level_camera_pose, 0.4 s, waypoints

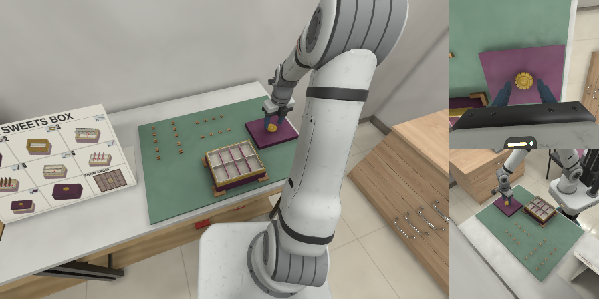R 205 584 567, 0 100 1, 94 0 34, 54. Camera 651, 0 80 59, 100 0 0
R551646392500600501594500534054

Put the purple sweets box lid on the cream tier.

R551651392499600500594500534054
